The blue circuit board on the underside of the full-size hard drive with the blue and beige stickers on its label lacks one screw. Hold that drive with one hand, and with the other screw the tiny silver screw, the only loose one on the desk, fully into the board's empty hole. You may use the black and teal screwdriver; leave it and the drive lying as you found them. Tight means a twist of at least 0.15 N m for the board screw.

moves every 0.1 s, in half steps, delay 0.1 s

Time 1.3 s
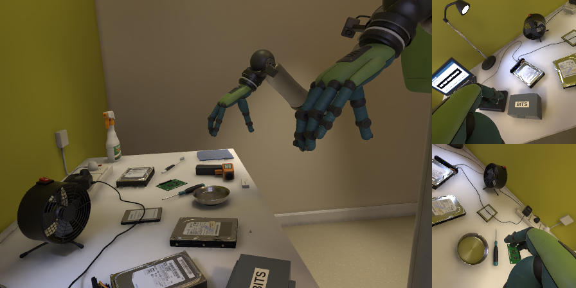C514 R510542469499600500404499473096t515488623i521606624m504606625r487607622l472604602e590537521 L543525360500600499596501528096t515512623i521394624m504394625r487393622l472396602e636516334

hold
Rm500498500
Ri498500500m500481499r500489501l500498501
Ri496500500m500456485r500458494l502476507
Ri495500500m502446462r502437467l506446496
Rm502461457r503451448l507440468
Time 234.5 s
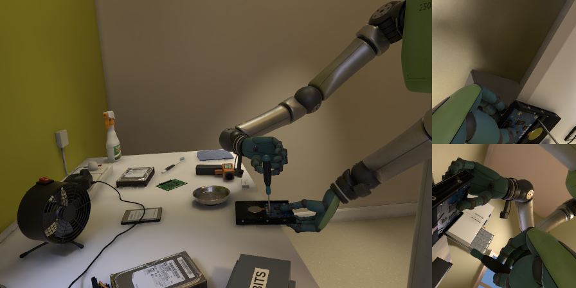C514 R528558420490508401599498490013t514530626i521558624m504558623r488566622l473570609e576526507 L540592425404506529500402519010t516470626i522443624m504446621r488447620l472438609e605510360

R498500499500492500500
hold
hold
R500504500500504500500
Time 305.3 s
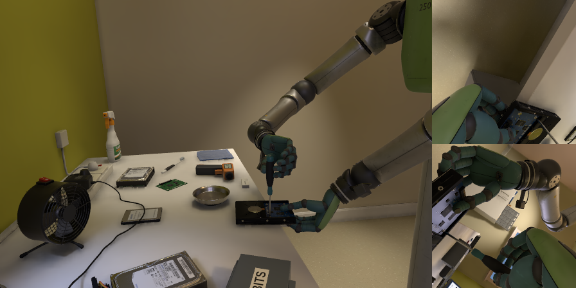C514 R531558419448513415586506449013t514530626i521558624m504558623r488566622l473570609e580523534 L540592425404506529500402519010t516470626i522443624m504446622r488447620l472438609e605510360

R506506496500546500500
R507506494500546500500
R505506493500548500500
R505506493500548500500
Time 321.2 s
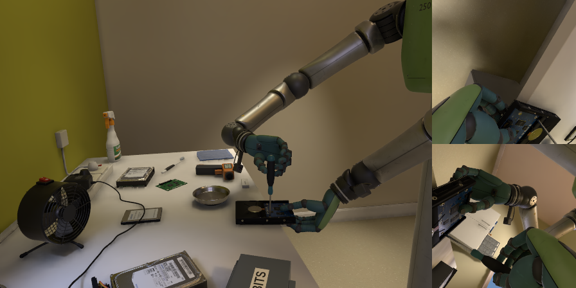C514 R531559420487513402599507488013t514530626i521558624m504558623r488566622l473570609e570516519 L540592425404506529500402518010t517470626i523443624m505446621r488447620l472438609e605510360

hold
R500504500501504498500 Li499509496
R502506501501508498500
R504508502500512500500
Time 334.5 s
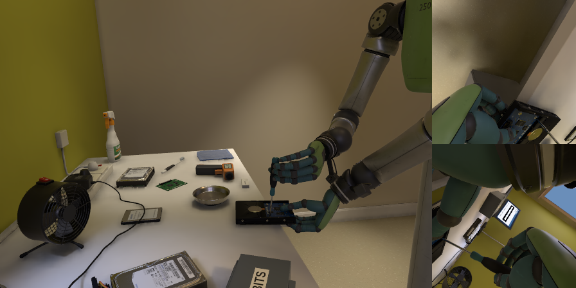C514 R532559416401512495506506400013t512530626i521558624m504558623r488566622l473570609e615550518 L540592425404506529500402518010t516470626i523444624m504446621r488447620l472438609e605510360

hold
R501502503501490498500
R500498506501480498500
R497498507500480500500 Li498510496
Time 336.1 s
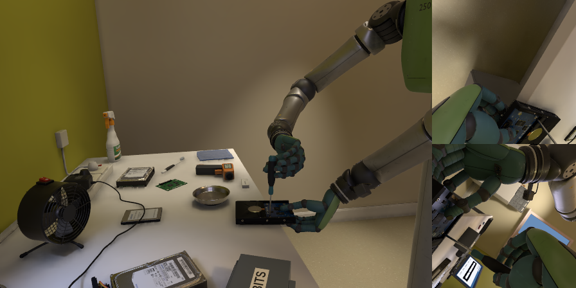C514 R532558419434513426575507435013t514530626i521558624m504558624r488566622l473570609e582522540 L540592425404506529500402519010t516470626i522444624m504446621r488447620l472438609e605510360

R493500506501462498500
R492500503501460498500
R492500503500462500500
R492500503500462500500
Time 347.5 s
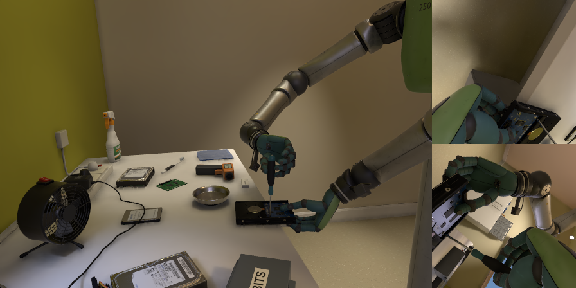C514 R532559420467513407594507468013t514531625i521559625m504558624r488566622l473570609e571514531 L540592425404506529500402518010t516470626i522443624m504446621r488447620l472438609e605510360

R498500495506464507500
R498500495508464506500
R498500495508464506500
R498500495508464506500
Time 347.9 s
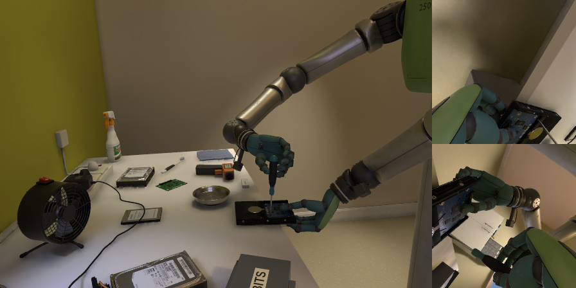C514 R532559419492516402599512494013t514531625i521559625m504558624r488566622l473570609e566510518 L540592425404506529500402518010t516470626i522443624m504446621r488447620l472438609e605510360

R499500493509466504500
R499500493507468503500
R500500496506476502500
R502500496506484502500
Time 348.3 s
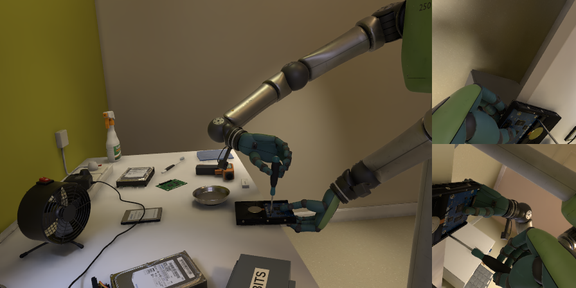C514 R533559418517521404597515520013t514531625i521559625m504558624r488566622l473570609e563506498 L540592425404506529500402518010t516470626i522443624m504446621r488447620l472438609e605510360

hold
hold
hold
hold
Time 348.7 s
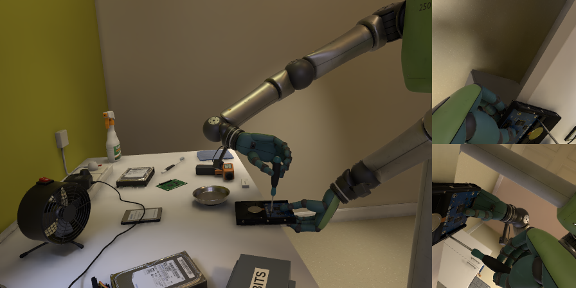C514 R533559418524524406595515528013t514531625i521559625m504558624r488566622l473570609e564505490 L540592425404506529500402518010t516470626i522443624m504446621r488447620l472438609e605510360

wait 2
R500502500498502499500
R499504502498508499500
R499506502496512498500
R498506504496516498500
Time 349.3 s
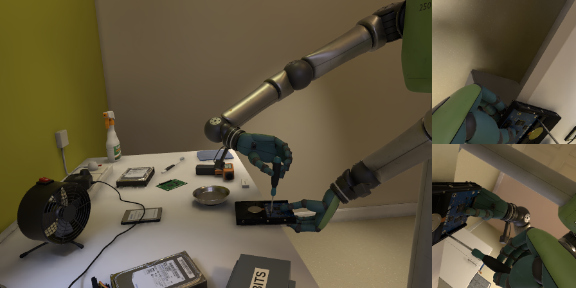C514 R533559418520522405596515524013t514531625i521559625m504558624r488566622l473570609e564506493 L540592425404506529500402518010t516470626i522443624m504446621r488447620l472438609e605510360

R500506504495526496500
R501508509492538494500
R502508510492544494500
R502508510492546492500
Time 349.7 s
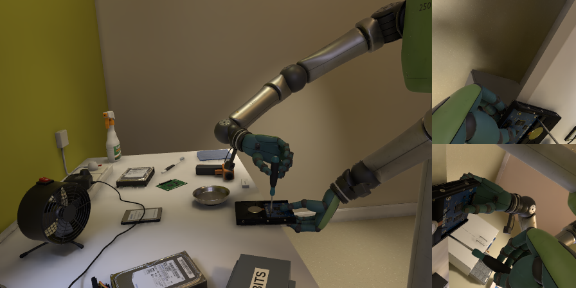C514 R532559418499517401599513502013t514531625i521559625m503558624r488566622l473570609e564509510 L540592425404506529500402518010t516470626i522443624m504446621r488447620l472438609e605510360

R503508508492548492500
R502508505492546492500e534522575
R504508502495546496500
R507508499498548499500
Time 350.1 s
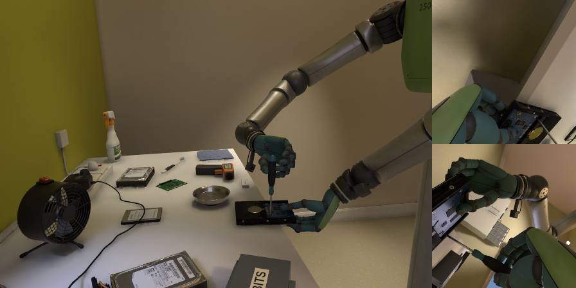C514 R532559419466513407594507467013t513531625i521559625m503558624r488566622l473570609e571514529 L540592425404506529500402518010t516470626i522443624m504446621r488447620l472438609e605510360

R508508497500548500500
R507506494500548500500
R508508492500548500500
R508508492500550500500
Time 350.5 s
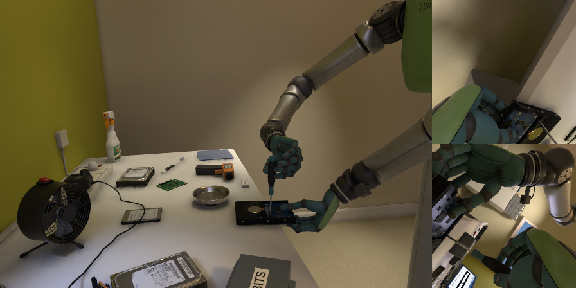C514 R532559418436512424577506437013t513530626i521558624m504557623r488566622l473570609e579519539 L540592425404506529500402518010t516470626i522443624m504446621r488447620l472438609e605510360

R506508492500550500500
R507508490500548500500
R507510490500548500500
R507510490501550498500
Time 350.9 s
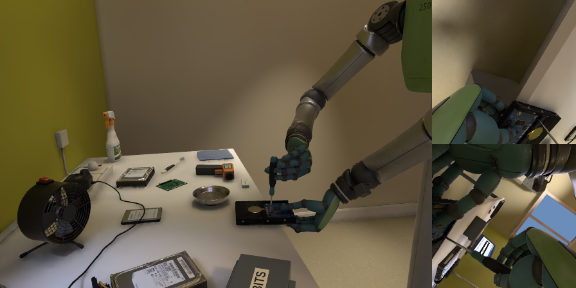C514 R532559417414512451550506414013t512530626i521558624m504557623r488566622l473570609e591532538 L540592425404506529500402518010t516470626i522443624m504446621r488447620l472438609e605510360

R505510489501550498500
R502510490500548500500 Lt499478493
R501508492500548500500
R499508491501544498500
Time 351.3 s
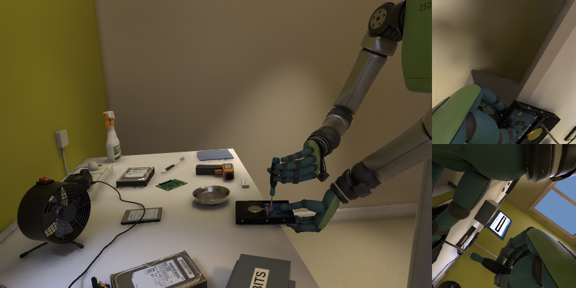C514 R532559416402512484517505402013t511529626i521557624m504557622r488566622l473570609e612548524 L540592425404506529500402518010t516470626i522443624m504446621r488447620l472438609e605510360

R499508493501534498500
R499506497501524498500
R499506502
R499506502500506500500
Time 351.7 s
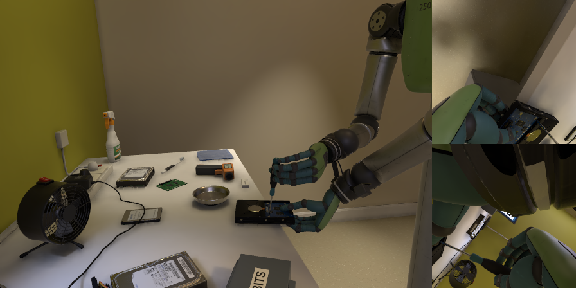C514 R532559416401513505496506400013t511529626i521556623m504556622r488566622l473570609e627554507 L540592425404506529500402518010t516470626i522443624m504446621r488447620l472438609e605510360

hold
hold
R498506504501496498500
R500504504501488498500
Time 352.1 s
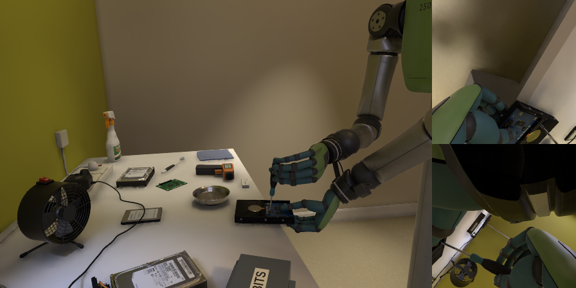C514 R532559416401512505495506400013t511529626i521556623m504556622r488566622l473570609e629555505 L540592425404506529500402518010t516470626i522443624m504446621r488447620l472438609e605510359

R499504508500478500500 Lt500478493
R500504511500468500500
R499502513501464498500
R496502514501462498500
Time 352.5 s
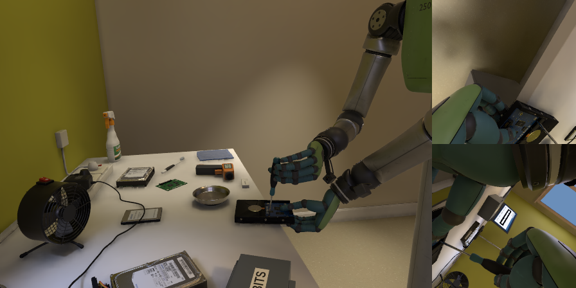C514 R533559416402512486515506401013t511529626i521556623m504556622r488566622l473570609e619552517 L540592425404506529500402518010t516470626i522443624m504446621r488447620l472438609e605510359

R495500513500460500500
R495500513500460500500
R492498514501460498500
R492498514501460498500
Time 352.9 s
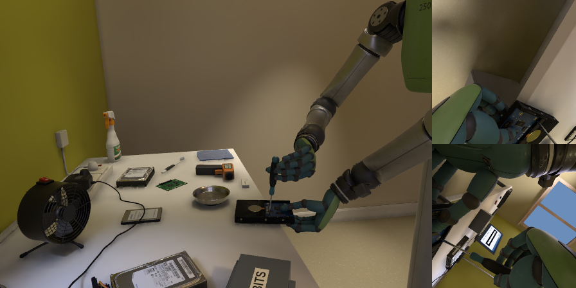C514 R533559417410512457543506410013t512529626i521556624m504557622r488566622l473570609e600540534 L540592425404506529500402518010t516470626i522443624m504446621r488447620l472438609e605510359

R490498513500460500500
R491498511500460500500
R491498511501460498500
R492498510501458498500
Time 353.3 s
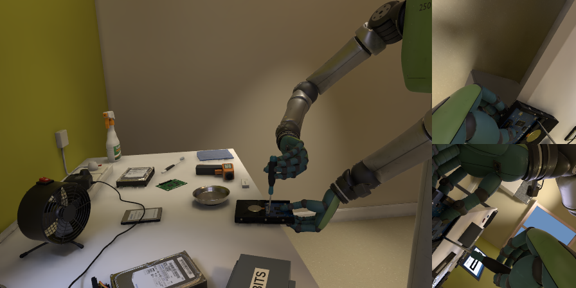C514 R532558418427512433568506427013t513530626i521558624m504557623r488566622l473570609e585525540 L540592425404506529500402518010t516470626i522443624m504446621r488447620l472438609e605510360

R492500508500460500500
R492500508500460500500
R491500507502460501500 Lm501504499
R491500505502460501500
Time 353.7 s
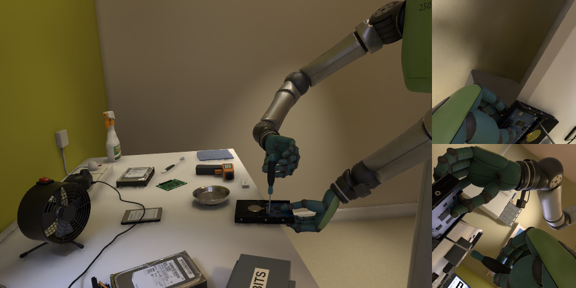C514 R532558420451513414587506452013t513530626i521558624m504557623r488566622l473570609e575515538 L540592425404506529500402518010t516470626i522443624m504446621r488447620l472438609e605510360

R493500501504460502500
R494500498505460504500 Lm500504498
R497500497506460507500
R498498495506462507500
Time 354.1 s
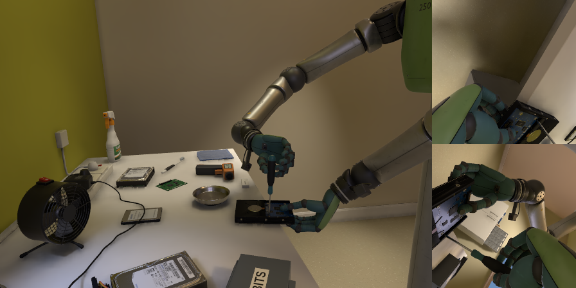C514 R532559420479514403598509481013t514530626i521558624m504557623r488566622l473570609e568510527 L540592425404506529500402518010t516470626i522443624m505446622r488447620l472438609e605510360

R497500492507462505500
R498500490508462506500
R498498490508462506500
R499498493508466506500
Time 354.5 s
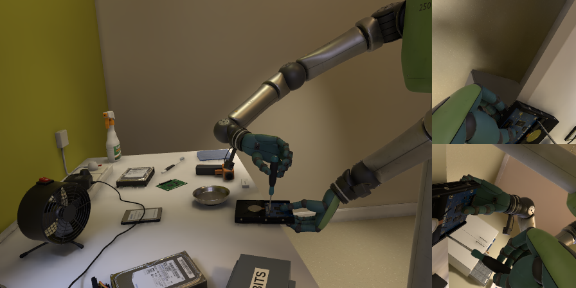C514 R533559419507519402599514510013t514530626i521558624m504557623r488566622l473570609e563507510 L540592425404506529500402518010t516470626i522443624m505446621r488447620l472438609e605510360

R499500491507474505500
R500500494504484502500
R502500496502492501500
hold
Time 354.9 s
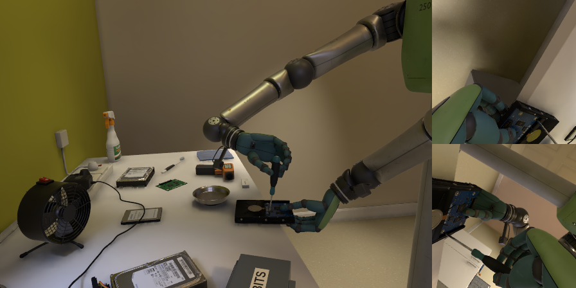C514 R533559418524523406595515528013t514530626i521558624m504557623r488566622l473570609e564505490 L540592425404506529500402518010t516470626i522443624m505446621r488447620l472438609e605510360

hold
hold
hold
R500496500
R500494500
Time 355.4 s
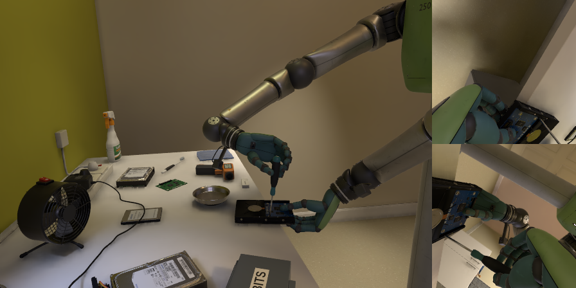C514 R533559418524524406595515528013t514530626i521558624m504557623r488566622l473570609e564504489 L540592425404506529500402518010t516470626i522443624m505446621r488447620l472438609e605510360

R498496506 Lt501477493
R499500508
R500502506
R500504504
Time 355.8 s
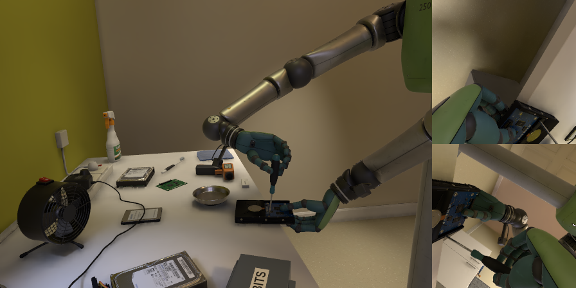C514 R533559419524524406595515528013t514530626i521558624m504557623r488566622l473570609e563504491 L540592425405506529500402518010t516470626i522443624m505446621r488447620l472438609e605510360

hold
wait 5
R500502500
R500502500500498500500
R500502500 Li499510496
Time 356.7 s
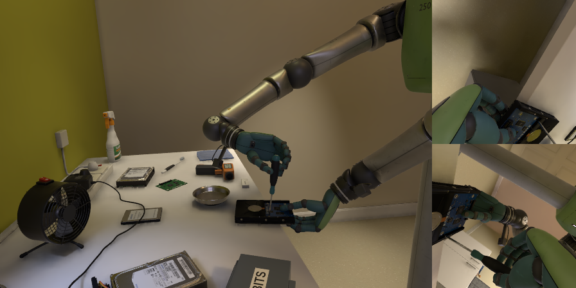C514 R533559419524524406595515528013t514530626i521558624m504557623r488566622l473570609e563504492 L540592425405506529500402518010t516470626i522443624m505446621r488447620l472438609e605510360

hold
R500502500500502500500
R500502500500504500500
R499502502498504499500
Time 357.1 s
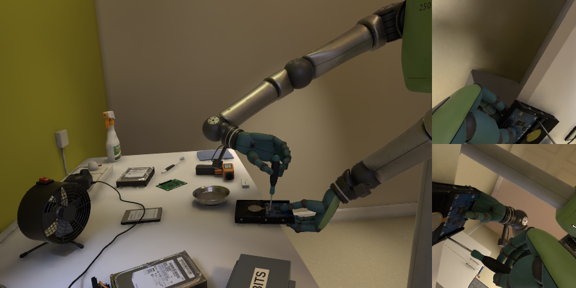C514 R533559419524523406595515528013t514530626i521558624m504557623r488566622l473570609e564504491 L540592425405506529500402518010t516470626i522443624m505446621r488447620l472438609e605510360

Lm500505498
hold
hold
R500502500500504500500
